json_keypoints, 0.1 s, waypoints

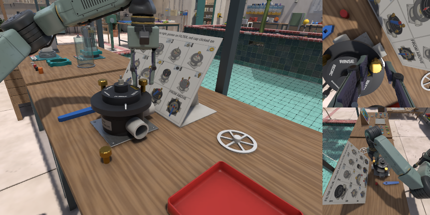R 705 8 146, 0 0 -100, 85 -52 0, 36. Camera 395 -466 331, 56 69 -45, 79 -62 3
{"arm": {"points": [705.4, 7.7, 266.2, 681.2, 22.7, 146.3, 729.5, -6.6, 146.1]}}

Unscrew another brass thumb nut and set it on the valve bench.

{"arm": {"points": [705.8, 7.8, 265.8, 686.2, 1.2, 145.8, 724.3, 15.0, 145.7]}}
